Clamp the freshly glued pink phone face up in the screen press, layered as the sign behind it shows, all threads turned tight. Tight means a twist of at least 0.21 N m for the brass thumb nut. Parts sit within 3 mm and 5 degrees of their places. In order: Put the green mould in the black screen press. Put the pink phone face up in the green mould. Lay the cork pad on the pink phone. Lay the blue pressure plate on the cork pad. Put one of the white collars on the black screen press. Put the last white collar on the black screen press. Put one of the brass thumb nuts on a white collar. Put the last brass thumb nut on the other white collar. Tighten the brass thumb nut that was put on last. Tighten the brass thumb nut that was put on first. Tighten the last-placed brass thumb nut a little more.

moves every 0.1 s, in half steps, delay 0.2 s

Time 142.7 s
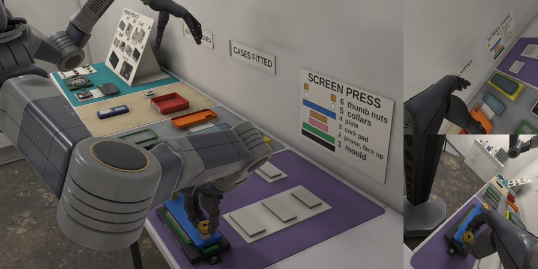C526 R491632427500600499446500584021t515528625i524563625m506564625r491541558l479540552e471557348 L477572557500600499401500486096t515512623i521394624m504394625r487393622l472396602e394572560

R498498501502570499500t501506499i499497500m500498500r500500499e469474474
R498498501502534499500t501500500i500500501m500499500r500499500l500500501
R500500500500490500500t500499500i500501500m500501500r500500501l500499501
R500500500500446500500t501497499i500503499m500503499r500500501
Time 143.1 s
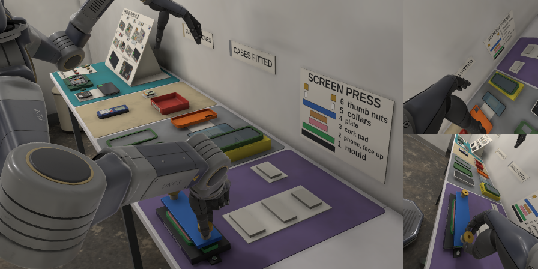C526 R491632427500600500503500600022t514527625i524564626m506565625r490541557l478541551e460553338 L477572557500600499401500486096t515512623i521394624m504394625r487393622l472396602e394572560

R500500500500416500500t500496499i500504499m500504499e550522539
R498500501500400500500t500496500i500505500m500504500r500500502l501500501
R498498501500394500500t500498500r500498503l500500503e578506570
R496498501500392500500i499502500r500499506l500499503
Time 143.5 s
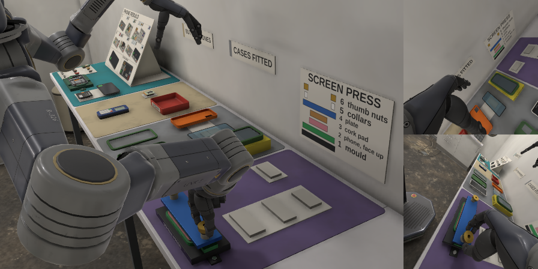C526 R491632427500600500459500591030t515523624i524567625m506568625r490541558l478540552e464556342 L477572557500600499401500486096t515512623i521394624m504394625r487393622l472396602e394572560

R498498501500392500500m500501500e578490589
R497500499498392501500t500501500l501498503
R497500499498392501500r500500502e560480592
R497498499500392500500l501499502
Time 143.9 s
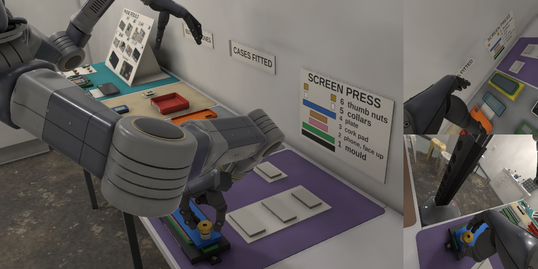C526 R491632427500600500405500532033t515522624i524570625m506570625r490540564l478539556e481556358 L478572557500600499401500486096t515512623i521394624m504394625r487393622l472396602e394572560

R497498499500392500500l500500501e538480580
R497500499499394498500r500501501l500501501
R498500501499398498500e523478566
R498500501500406500500l500501501
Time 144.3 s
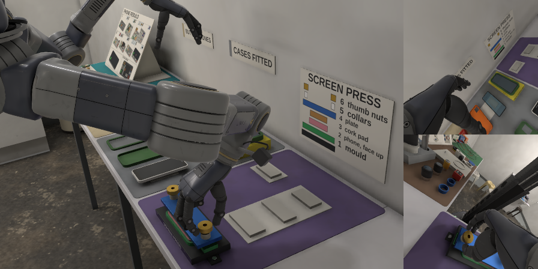C526 R491632427500600500413500451032t515523624i523570625m506571625r490540565l479538558e491552376 L477572557500600499401500486096t515512623i521394624m504394625r487393622l472396602e394572560

R497498499500432500500t500505500i500496500m500496500
R497500499500470500500l500500501e505490515
R499500498500492500500i500496500m500496500
Rt500504500i500495500m500496500
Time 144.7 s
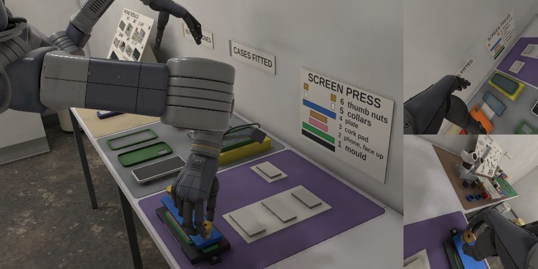C526 R491632428500600500456500410028t515525624i524568625m506568625r491541566l479539559e495548386 L477572557500600499401500486096t515512623i521394624m504394625r487393622l472396602e393572560

Ri500501500m500496500
Rt500501500i500499500m500499500
Rt501507498i499496499m500498499r500500498l500500499
R497500499500520500500t501509497i499494498m500496498r500500497l501500497
R497500499500556500500
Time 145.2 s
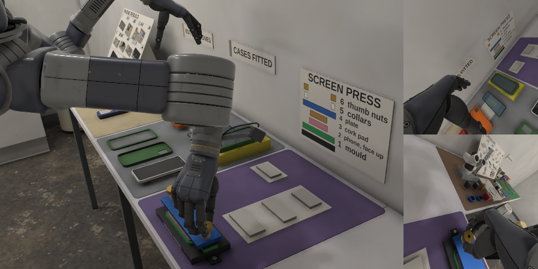C526 R491632427500600500457500410023t515528625i524567626m506566626r491541566l479539560e495547387 L477572557500600499401500486096t515512623i521394624m504394625r487393622l472396602e394572560

R499500498500584500500t501509498i500494499m500495499r499500497l501501497e488520462
R497498499502600499500m500495499r499500497
R497498499502606499500t502510498i499494499r500500497l500500498e476522436
R497500499500608500500r500500497l500500498
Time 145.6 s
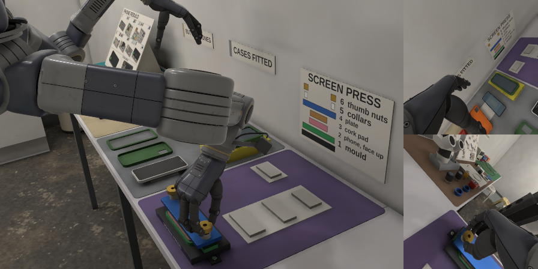C526 R491632427500600500420500440021t514529624i524566625m506565625r490541562l479540556e494550382 L478572557500600499401500486096t515512623i521394624m504394625r487393622l472396602e394572560

R497498499500608500500e459520423
R497498499502608499500r500501497l500501498
R497500499502606499500t502511497m500496498l500501498e440516416
R497500499500606500500r500501498l500501498
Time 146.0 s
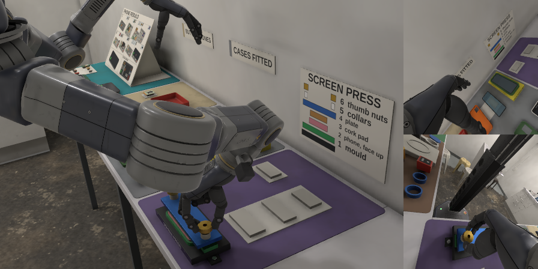C526 R491632427500600500402500518021t515529624i524565625m506564625r490540559l479540554e486555366 L478572557500600499401500486096t515512623i521394624m504394625r487393622l472396602e394572560

R497498499500608500500r500501498e426508425
R498498501500608500500t502512497i499494498l500501499
R498498501500602500500t502514496i499493498m500495498r499501499e432488442
R498498501500594500500
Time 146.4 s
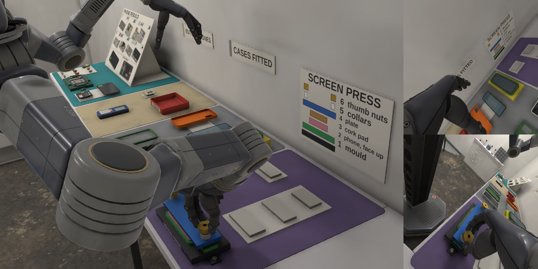C526 R491632427500600500447500585021t515529624i524565625m506564625r490542556l478541551e471558347 L478572557500600499401500486096t515512623i521394624m504394625r487393622l472396602e394572561

R496498501502570499500t501507498i499496499m500497499e471470475
R496498501502534499500t501500500i499500500m499500500r501500500
R498498501500490500500t501498500i500502500m500502500
R498500501499446498500t501498500i500503500m500503500
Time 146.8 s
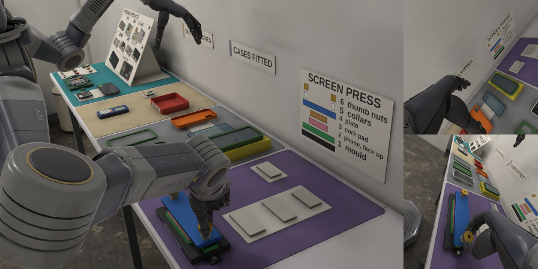C526 R491632427500600500504500600022t514528624i524565625m506565625r490542556l478542551e460553338 L477572557500600499401500486096t515512623i521394624m504394625r487393622l472396602e394572560

R498500501500414500500t501497500i500504500m500504500
R498500501500398500500t500497500i500504500e570518558
R498498501500394500500m500502500r500499502l500499501
R500498500500392500500m500502500l500498503e581496579
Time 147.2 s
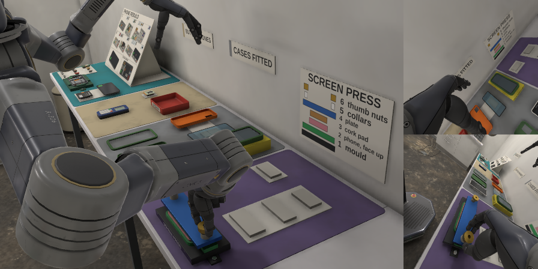C526 R491632427500600500460500592029t515525624i523569625m506568625r491542556l478542551e464557341 L477572557500600499401500486096t515512623i521394624m504394625r487393622l472396602e394572560

R498500501500392500500r499499505l501498506
R498500501500392500500l500500504e571484593
R497500499498392501500l500500502
R497498499499392498500r500500502l500500502e548482588
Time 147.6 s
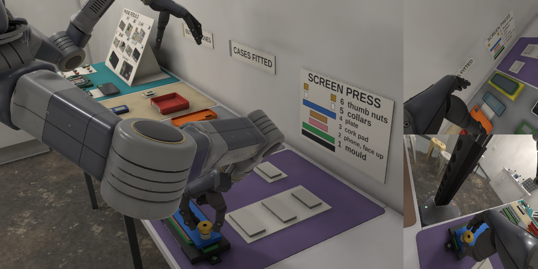C526 R491632427500600501405500532032t514523624i524571625m506570625r490541560l478540555e481557357 L478572557500600499401500486096t515512623i521394624m504394625r487393622l472396602e394572561

R498498501499392498500r500500502
R498500501500394500500r500500502e532474576
R497500499500398500500r500500502l501500501
R497498499500406500500r500500502l501500501
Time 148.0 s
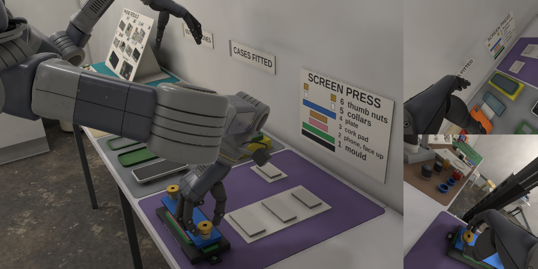C526 R491632428500600500413500452032t514523624i524571625m506571625r490541563l478540558e491553376 L477572557500600499401500486096t515512623i521394624m504394625r487393622l472396602e394572560

R497500499498432501500t501504500i500495500m500495500r500499502l501499502e510484539
R499500498500468500500
Rt500504500i500495500m500495500
R499500498500498500500t500503500i500499500m501500500
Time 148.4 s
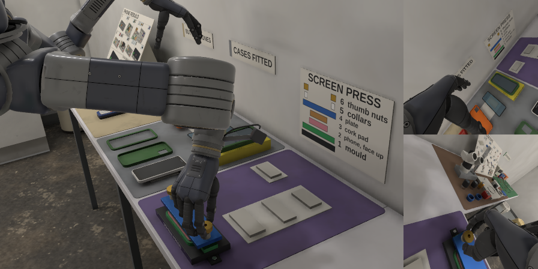C526 R491632428500600500456499410028t515525624i524568625m506568625r490540565l479539559e495548387 L477572557500600499401500486096t515512623i521394624m504394625r487393622l472396602e394572561

R498500501500520500500t500503500m500501500
R498500501499556498500t500502499i500497499m500498499
R499500498500584500500t501506498i499494498m500494498r500501498l500501498e488522462
R497500497500600500500m500495499r500500497l501500497
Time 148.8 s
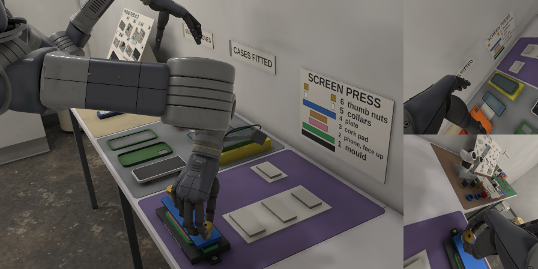C526 R491632428500600500447500416024t515528624i524568626m506568625r490540566l479539560e495548386 L477572557500600499401500486096t515512623i521394624m504394625r487393622l472396602e394572560

R497498497500606500500t502507499i499494499r500500497l501500497e476522436
R499498498502608499500t502508498r500500497l501500497
R499498498502608499500t503510498m500497499r500500497e458518419
R497498499500606500500t502508498m500497499r500500497l500500498
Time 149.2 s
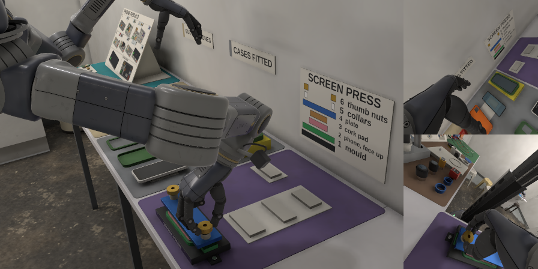C526 R491632428500600500403500476021t514528624i524565625m506564625r490540563l479539557e491553375 L477572557500600499401500486096t515512623i521394624m504394625r487393622l472396602e394572560

R497500499500606500500t503509498r500500497l500500498e441516418
R497500499500608500500t503511497i499494498m500496498l500500498
R496498499500608500500t503509498m500497499r500501498l500501498e425506421
R496498499500608500500i499495499r500501498l500501498
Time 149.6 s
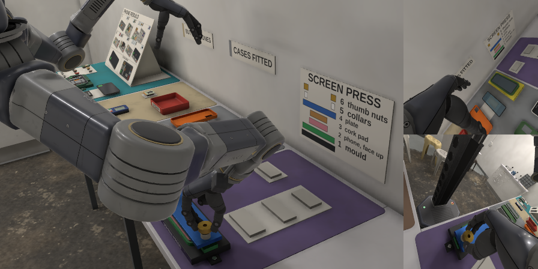C526 R491632427500600500417500555021t514529624i524565625m506564625r490540559l479539554e480557357 L478572557500600499401500486096t515512623i521394624m504394625r487393622l472396602e394572560

R496498499500602500500e431488440
R496498499501594497500t503511498i499494499r500501499l500501499
R496498501501568497500t501505499i500497499m500498499
R496498501500532500500t500499500i500500499m500499500r500500501l500500501e493482492
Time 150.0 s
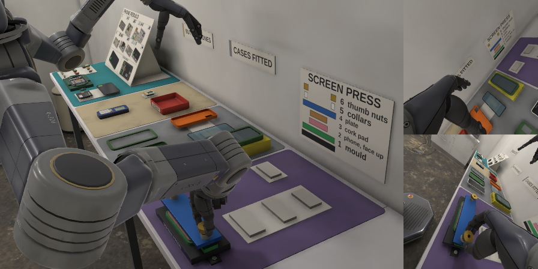C526 R491632427499600500482500598021t515529624i524565625m507564625r490541557l479540552e463557341 L477572557500600499401500486096t515512623i521394624m504394625r487393622l472396602e394572560

R496500501498488501500t500499500i500502500m500502500
R498500501500444500500t501498500i500503500m500503500
R498500501500416500500t501497500i500504500m500504500e547522538
R498500501500400500500m500503500
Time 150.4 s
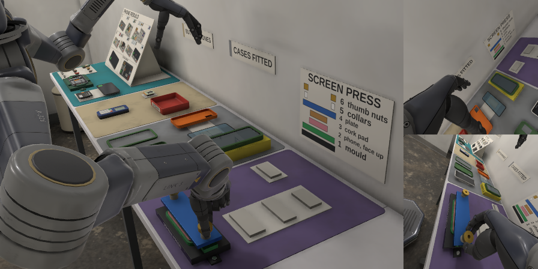C526 R491632427500600500493500600024t514527624i524567625m507565625r491541558l478541552e460554338 L477572557500600499401500486096t515512623i521394624m504394625r487393622l472396602e394572561

R498500501500392500500m500503500r500499502l500500501e578506570
R498498501500392500500t500499500i500501500r500499504l500500503
R497498499499392498500l500500503e574490584
R497500499499392498500r500499503l500500503e570482589
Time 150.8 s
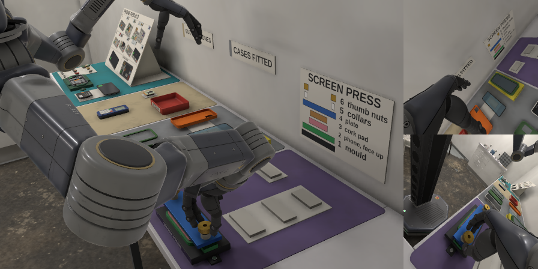C526 R491633427500600500426500567031t515524624i524570625m507570625r491540559l478540553e473558349 L478572557500600499401500486096t515512623i521394624m504394625r487393622l472396602e394572560

R497500499498392501500r500500502
R497498499498394501500r499501504l501499503e548482588
R498498501500394500500l501499503
R498500501500392500500r500500502l500500501e530478575
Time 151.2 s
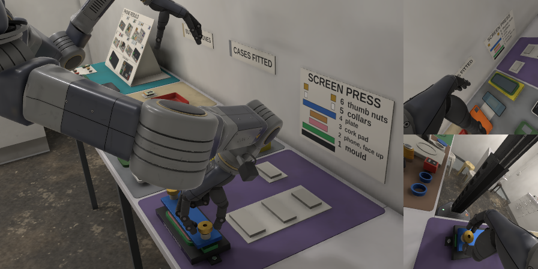C526 R491633427500600500400500491032t514524624i524570625m507570625r491540563l478540557e487555367 L477572557500600499401500486096t515512623i521394624m504394625r487393622l472396602e394572561

R497500499500398500500t501499500r500500501l500499501
R497500499500408500500e517476553
R497500499500432500500t500505500i500493500m500495500
R497498499500468500500t500505500i500491500
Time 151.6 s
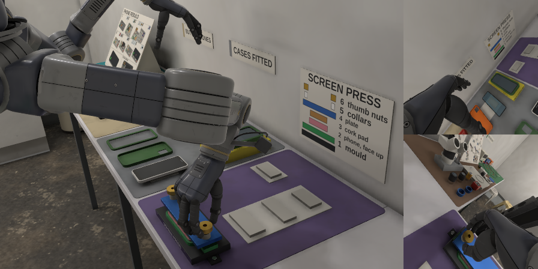C526 R491633428499600500437500422032t515523624i524570625m507570625r490540566l478539559e494550383 L477572557500600499401500486096t515512623i521394624m504394625r487393622l472396602e393572560

R499498498500492500500i500496500m500495500
Rt500504500i499502500m500495500
Rt500503499i499497499m500499499
Rt501508498i499494499m500497498r500500497l501501498
